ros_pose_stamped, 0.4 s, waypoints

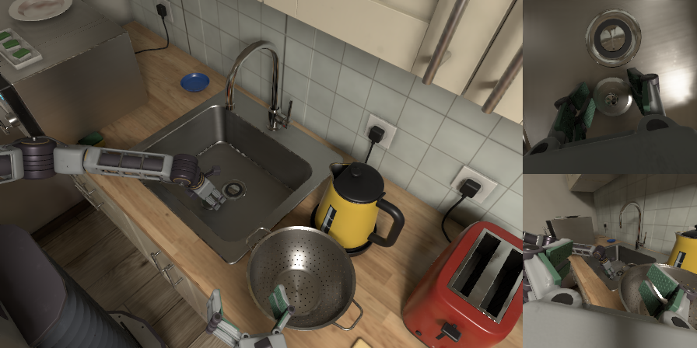R 440 -401 396, 53 84 -7, 78 -52 -36, 112. L 688 28 23, 33 1 -94, 3 -100 0, 66. Camera 282 -586 1061, 45 42 -79, 69 -73 1
right_pose: {position: {x: 0.4404, y: -0.4006, z: 0.3964}, orientation: {x: -0.694, y: -0.230, z: -0.527, w: 0.433}}
right_gripper: {position: 0.1119}
left_pose: {position: {x: 0.6882, y: 0.0278, z: 0.0228}, orientation: {x: -0.986, y: -0.015, z: -0.168, w: 0.002}}
left_gripper: {position: 0.0656}

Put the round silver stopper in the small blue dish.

right_pose: {position: {x: 0.4416, y: -0.4008, z: 0.3960}, orientation: {x: -0.694, y: -0.231, z: -0.528, w: 0.432}}
left_pose: {position: {x: 0.6992, y: 0.0338, z: 0.0549}, orientation: {x: -0.984, y: -0.023, z: -0.175, w: 0.006}}
left_gripper: {position: 0.0532}
